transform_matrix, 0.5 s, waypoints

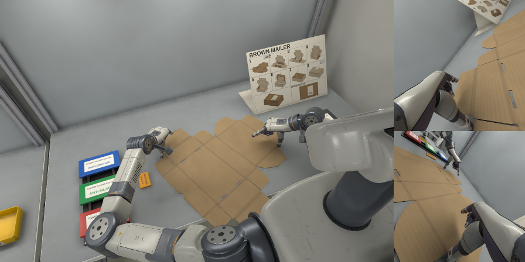R 522 -172 26, 15 19 -97, 61 75 24, 72, tips 14 -12 122, 15 106 124, 6 43 75, -10 40 66, -21 39 59. L 661 243 26, 21 -16 -97, -76 60 -26, 72, tips 13 12 123, 15 -106 124, 6 -43 75, -10 -40 66, -21 -38 60. Base. Camera -62 303 868, 65 -18 -74, -33 -94 -5
right matrix: -0.778 0.610 0.150 0.522 0.628 0.754 0.193 -0.172 0.004 0.245 -0.970 0.026; gripper: 0.072; thumb: 0.014 -0.012 0.122; index: 0.015 0.106 0.124; middle: 0.006 0.043 0.075; ring: -0.010 0.040 0.066; little: -0.021 0.039 0.059
left matrix: -0.620 -0.756 0.209 0.661 -0.785 0.600 -0.156 0.243 -0.007 -0.261 -0.965 0.026; gripper: 0.072; thumb: 0.013 0.012 0.123; index: 0.015 -0.106 0.124; middle: 0.006 -0.043 0.075; ring: -0.010 -0.040 0.066; little: -0.021 -0.038 0.060
base: 0.000 0.000 0.000

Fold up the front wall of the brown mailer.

right matrix: -0.714 0.676 0.182 0.587 0.700 0.693 0.176 -0.182 -0.008 0.253 -0.967 0.023; gripper: 0.057; thumb: 0.011 -0.007 0.124; index: 0.016 0.106 0.124; little: -0.021 0.038 0.060
left matrix: -0.708 -0.682 0.183 0.586 -0.706 0.683 -0.188 0.247 0.003 -0.263 -0.965 0.021; gripper: 0.077; thumb: 0.017 0.017 0.121; index: 0.016 -0.106 0.124; little: -0.021 -0.039 0.060
